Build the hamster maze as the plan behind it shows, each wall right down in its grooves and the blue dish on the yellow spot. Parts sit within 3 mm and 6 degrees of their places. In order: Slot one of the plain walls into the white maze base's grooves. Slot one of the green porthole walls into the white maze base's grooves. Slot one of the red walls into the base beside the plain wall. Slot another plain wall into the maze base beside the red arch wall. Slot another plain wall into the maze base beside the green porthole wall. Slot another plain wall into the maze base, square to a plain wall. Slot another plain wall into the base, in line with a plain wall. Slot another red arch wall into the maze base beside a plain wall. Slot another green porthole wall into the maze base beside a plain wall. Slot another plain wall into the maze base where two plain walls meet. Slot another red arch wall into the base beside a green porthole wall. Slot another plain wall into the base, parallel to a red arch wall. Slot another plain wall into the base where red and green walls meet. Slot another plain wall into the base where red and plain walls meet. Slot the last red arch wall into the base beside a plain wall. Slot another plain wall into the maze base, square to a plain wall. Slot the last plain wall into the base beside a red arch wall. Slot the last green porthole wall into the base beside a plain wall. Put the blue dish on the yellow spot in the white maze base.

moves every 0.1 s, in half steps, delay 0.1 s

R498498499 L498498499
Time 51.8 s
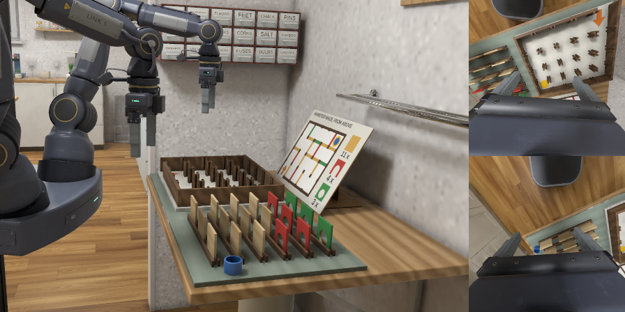C513 R452562509500600500510500599110e389475471 L482551611500600500510500599110e406478620

R498494499 L498494499
R498482499e500482500 L498480499e500482500
R497464501e500464500 L497464501e500464500
R497450501e500454500 L497450501e500454500
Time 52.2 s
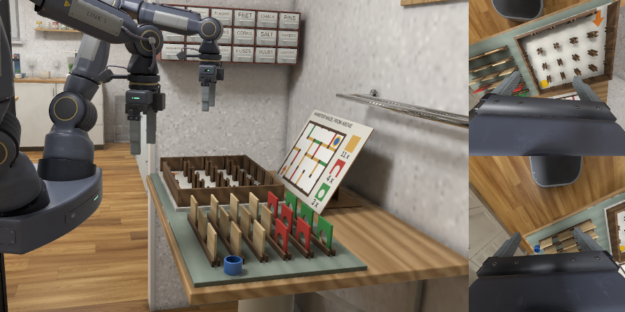C513 R452558509500600500510500599110e389472471 L482547611500600500510500599110e406475620

R497446501e498456499 L498446499e500456500
R498448499e498456499 L498448499e500456500
R498454499e500456500 L498452499e500456500
R498458499e502456501 L496456500e500456500
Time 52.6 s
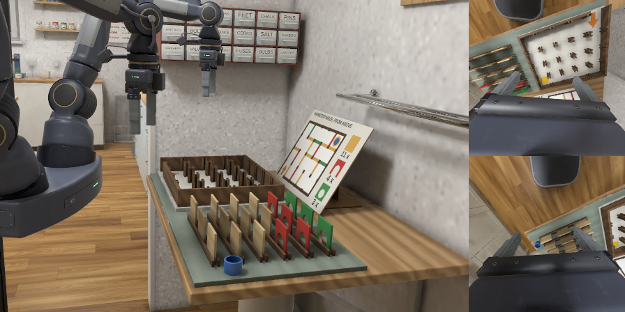C513 R452547509500600500510500599110e388463471 L482537611500600500510500599110e406465620

R498460499e502456501 L498460499e502458501
R498468499e504458500 L498468499e503458499
R497484501e504472500 Le503474499
hold
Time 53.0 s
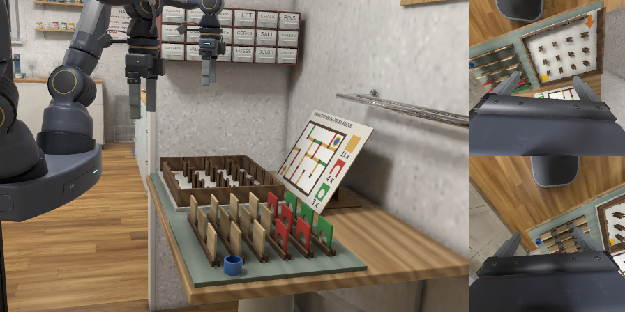C513 R452541509500600500510500599110e389454471 L482531611500600500510500599110e406457620

hold
hold
hold
hold
B506495496
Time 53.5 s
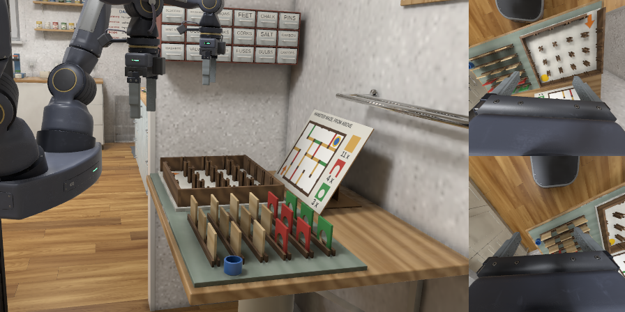C513 R452541509500600500510500599110e389455471 L482531611500600500510500599110e406457620

B516485490
R501500494 L500498496 B527473482
B535465477
B539461474
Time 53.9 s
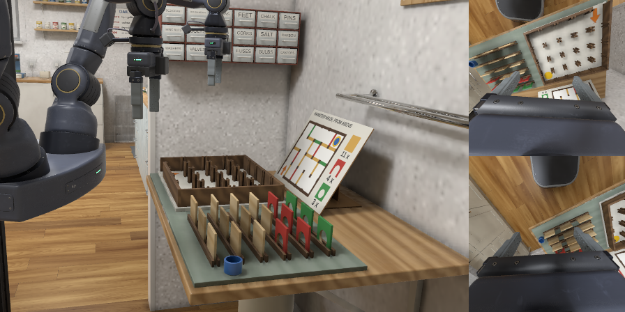C513 R457541497500600500514500599110e394455459 L491531598500600500514500599110e418457608

B538462474
B533467477
B525476483
B513487491
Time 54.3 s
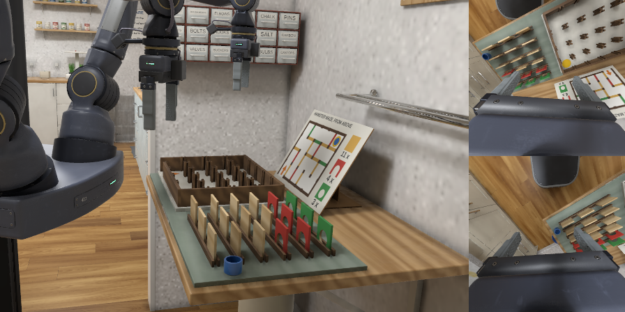C513 R468541471500600500521500598110e401455442 L510531569500600500521500598110e434457589

hold
hold
hold
hold
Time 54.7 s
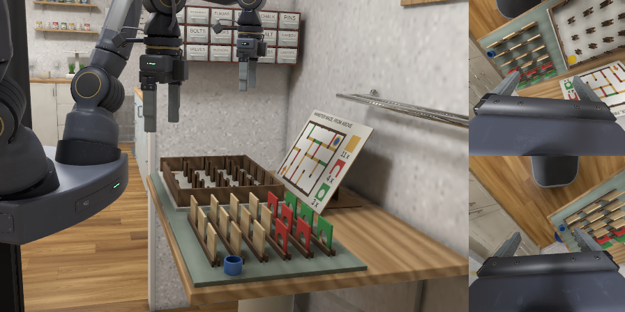C513 R467541471500600500522500598110e401455440 L510530569500600500522500598110e435457587

hold
hold
hold
hold
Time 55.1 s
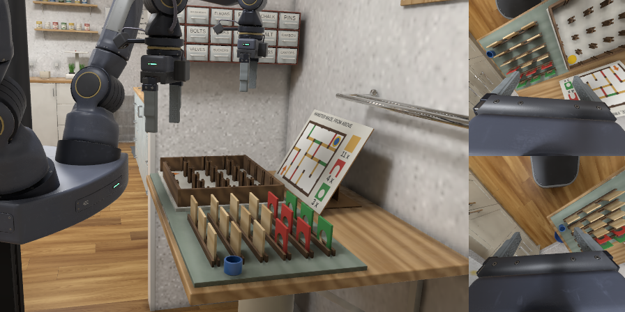C513 R468541470500600500522500598110e401455440 L510531568500600500522500598110e436457587

hold
L498498499500500500460
R494500494 L497506498500508500460
R489498487 L494520494500522500460
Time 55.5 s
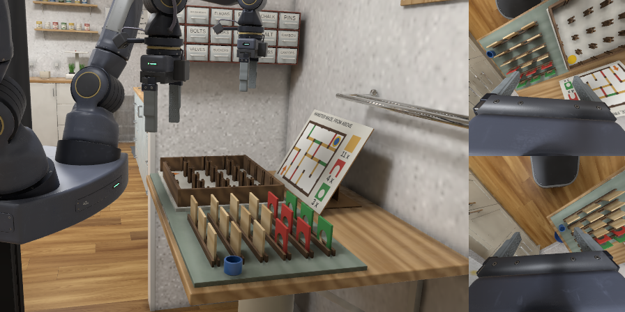C513 R468541470500600500522500598110e401455440 L510531568500600500524500597105e436457587

R483498474 L492544490500532500460
R476500462 L490566485500534500460
R469500449 L488582481500536500460
R465498442 L486588480500538500460
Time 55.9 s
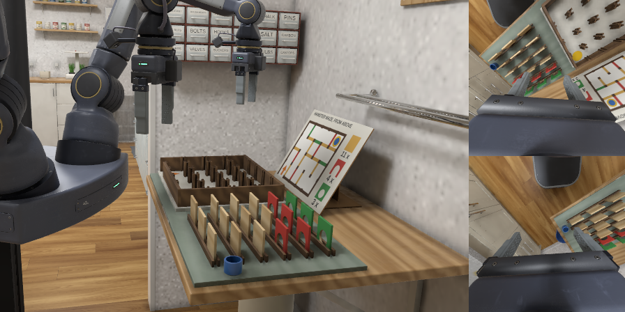C513 R463541463500600500522500598110e394455438 L509544566499600500546500589070e439458587

R460498437 L486590480499540497460
R460500437 L488588481499538497471
R463500441 L489590484500540500500
R468500448 L490590485500540500500
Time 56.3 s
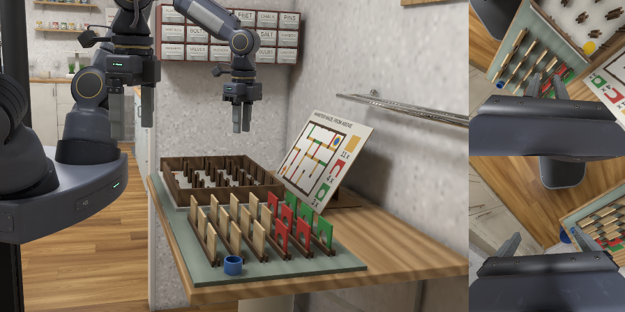C513 R456541450500600500522500598110e383455436 L506563562500600500570500571027e446461586

R475498460 L490588485500538500500
R480498472 L489590487500538500500
R489498484 L491590488498538499500
R494500494 L493592489498538499500
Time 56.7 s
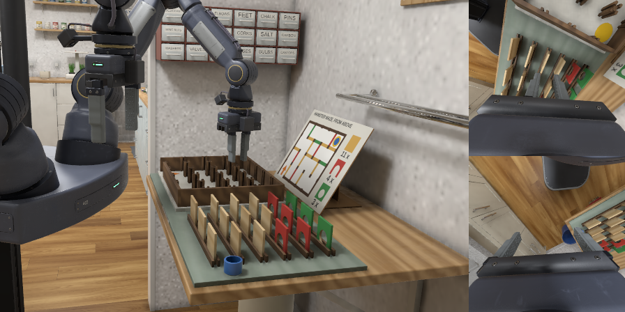C513 R452541444500600500522500598110e378456436 L505583559499600500587501549027e458467585

L495590492501536498500
L496584495501532498500
L495576497500524500500
L496564500
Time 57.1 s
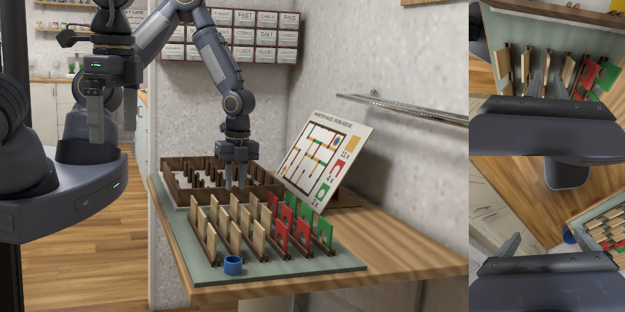C513 R452541443500600500522500598110e378456436 L504601557499600500596500528027e470476582

L497548501
L498528499
L500510500
hold
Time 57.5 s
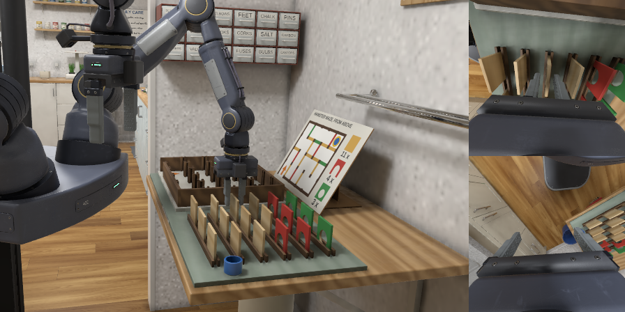C513 R452541443500600500522500598110e378456436 L504608557500600500596500527027e474481580

hold
hold
L497498501500500500473
hold
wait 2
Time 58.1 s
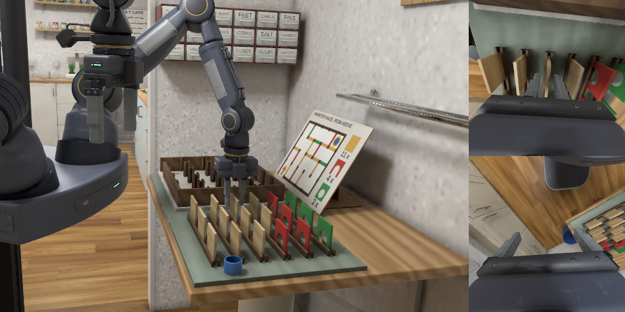C513 R452541443500600500522500598110e378456436 L504608558499600500596500527008e474481580

hold
hold
L498496499
L498482499
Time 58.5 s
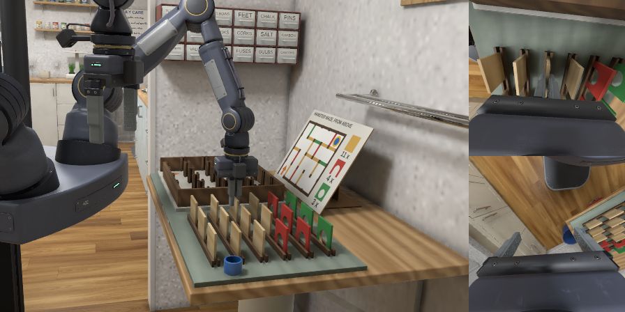C513 R452541443500600500522500598110e378456436 L504608558500600500596500527005e474481580

L497460501
L496432507
L494410518
L488404540
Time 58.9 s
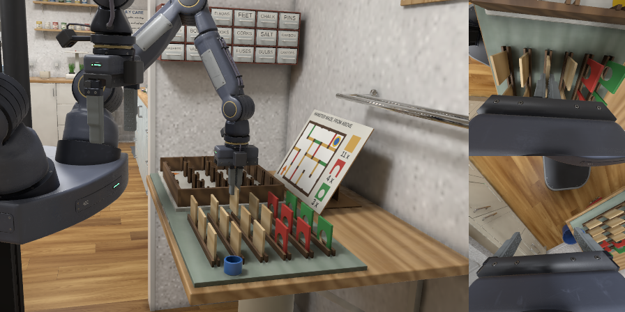C513 R452541443500600500522500598110e378456436 L504595559500600500596500527005e465473584

L484418563
L481444584
L476468600500500500500
L475488606
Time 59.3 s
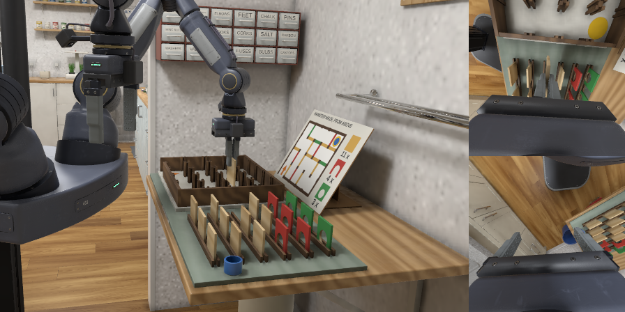C513 R452541444500600500522500598110e378456436 L499582578500600500596500527005e450466593

L474496608
R498498499 L474500610
L474500608
L473498609
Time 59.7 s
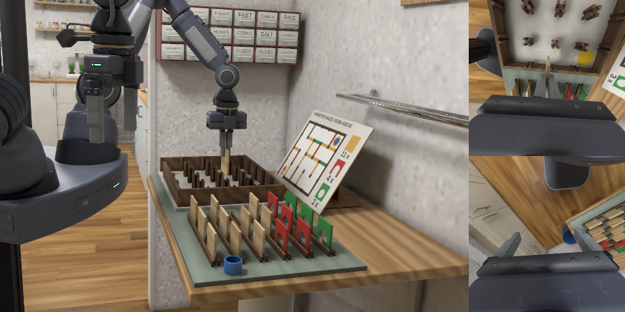C513 R452541443500600500522500598110e378456436 L495583598500600500596500527005e443465599

L473498609
L474498610
L474498608
L474498608
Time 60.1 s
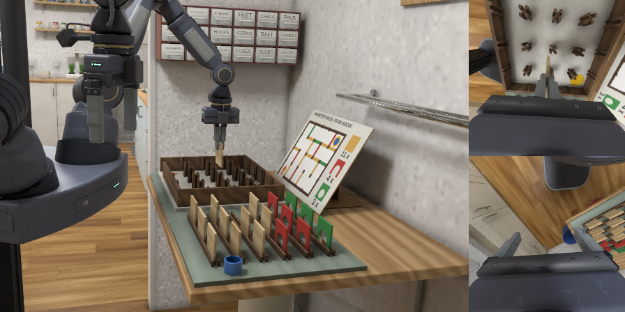C513 R452541443500600500522500598110e378456436 L490582621500600500596500527005e440466604

L474500608
L475500606
L473498609
L474498608
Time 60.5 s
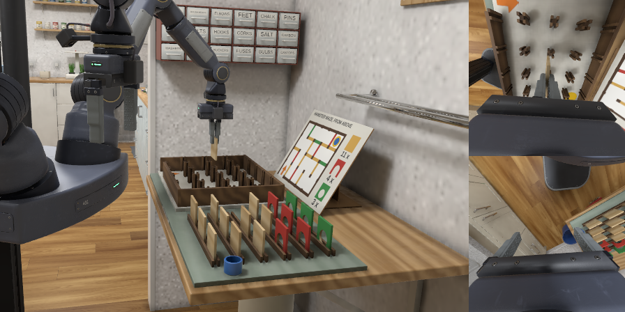C513 R452541444500600500522500598110e378456436 L485582645500600500596500527005e439471611

L475498606
L473500605
L473502600
L478506585
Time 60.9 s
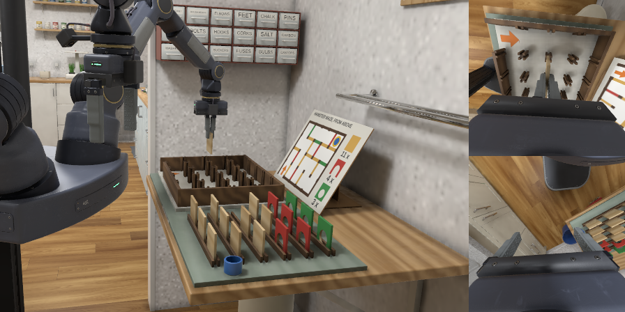C513 R452541444500600500522500598110e378456436 L481583667500600500596500527005e439478619

L486508559
L493512528
L496512507
L498508499
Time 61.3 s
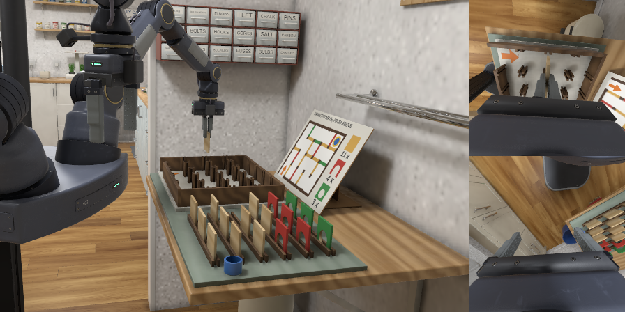C513 R452541444500600500522500598110e378456436 L479586675500600500596500527005e440483623

L497504498
hold
hold
hold
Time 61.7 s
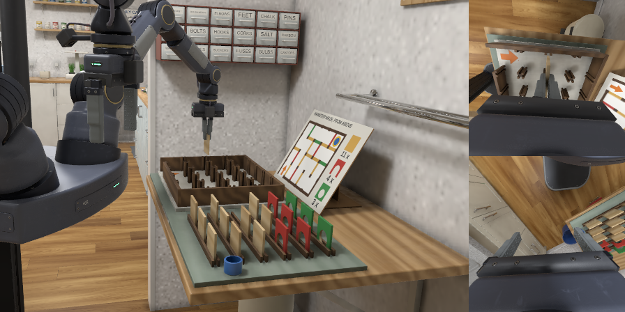C513 R452541444500600500522500598110e378456436 L479586675500600500596500527005e440483623

L498498499
L498504499
L497512501
L497522501
L497528501
L498534499
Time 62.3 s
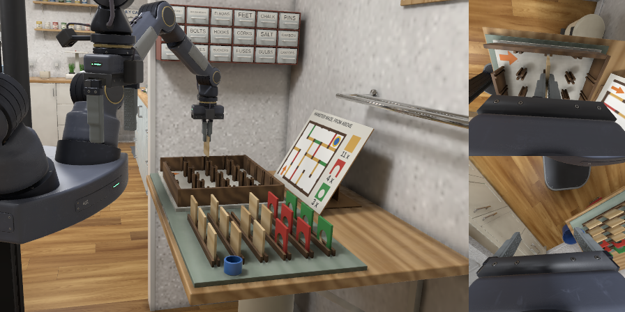C513 R452541444500600500522500598110e378456436 L479591675500600500596500527005e441485625

L497536498
L497544498
L497548498
L497544498
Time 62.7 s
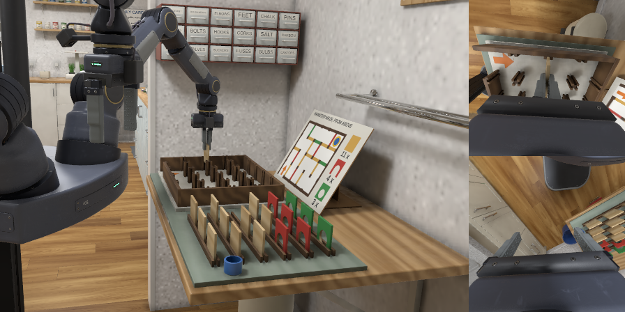C513 R452541444500600500522500598110e378456436 L479599675500600500596500527005e443490628

L497534498
L497520498
L497508498500500500514
hold
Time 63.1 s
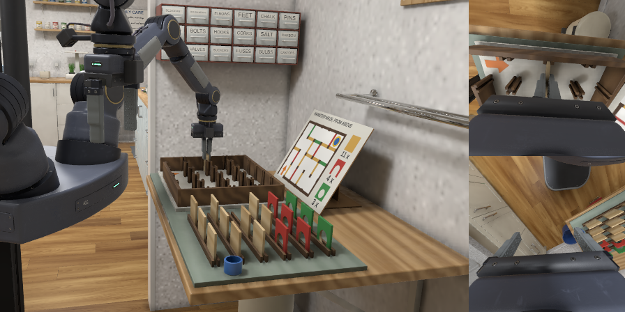C513 R452541444500600500522500598110e378456436 L479605675500600500596500527005e444493629

hold
hold
hold
hold
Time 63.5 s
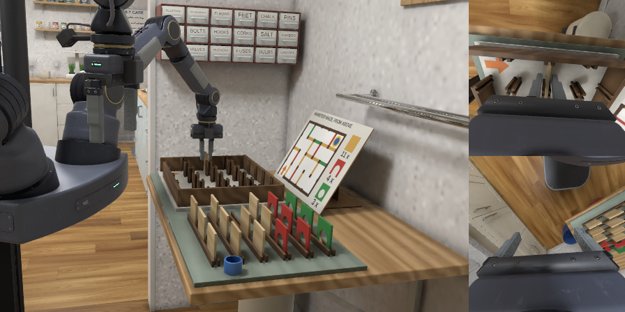C513 R452541444500600500522500598110e378456436 L478606675500600500596500527019e444494629

hold
hold
L499498497500500500508
L498488499
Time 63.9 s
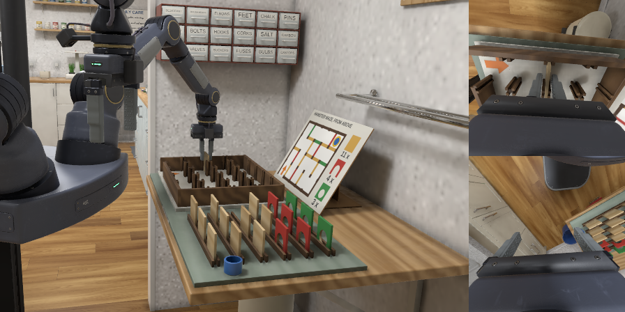C513 R452541444500600500522500598110e378456436 L479606675500600500596500527019e444494629

L498472499
L501456494
L506448485
L520452466
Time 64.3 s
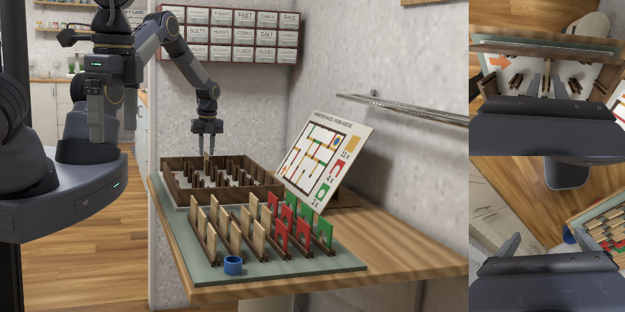C513 R452541444500600500522500598110e378456436 L479598674500600500596500527027e443489627

L537468438
L552484417
L557492408
L560496403
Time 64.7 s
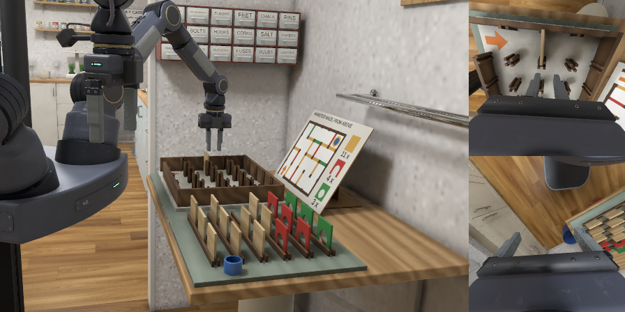C513 R452541444500600500522500598110e378456436 L491594656500600500596500527027e446482619

L558500406
L558498406
L560498403
L560498403
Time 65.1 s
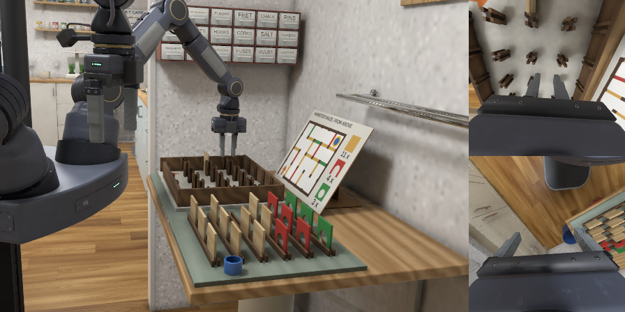C513 R452541444500600500522500598110e378456436 L503594636500600500596500527027e453480612

L558498402
L558498402
L557498404
L560498403
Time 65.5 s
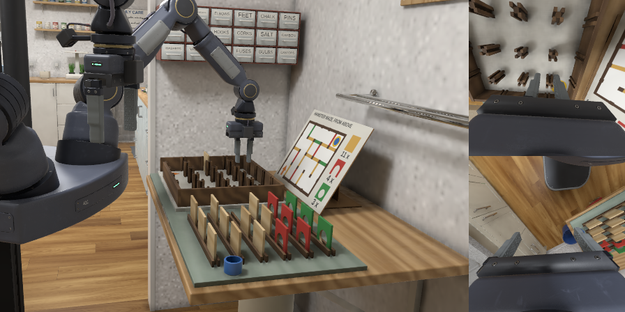C513 R452541444500600500522500598110e378456436 L514594618500600500596500527027e460480605

L558498406
L559498405
L560498406
L560498403
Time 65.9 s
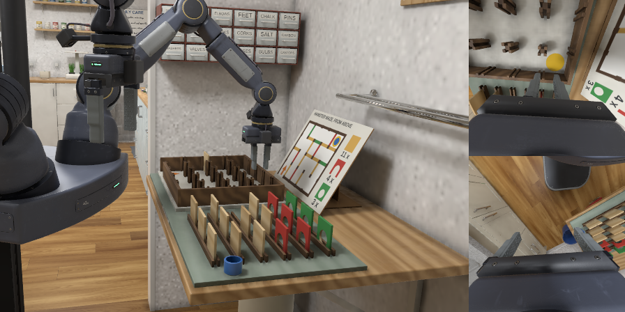C513 R452541444500600500522500598110e378456436 L527594598500600500596500527027e469482596

L558498406
L558502406
L559506405
L549520420
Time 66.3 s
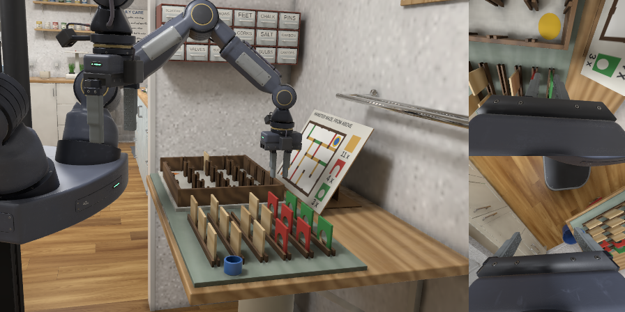C513 R452541443500600500522500598110e378456436 L539595578500600500596500527027e478488585

L537536438
L521548464
L508552486
L498544499
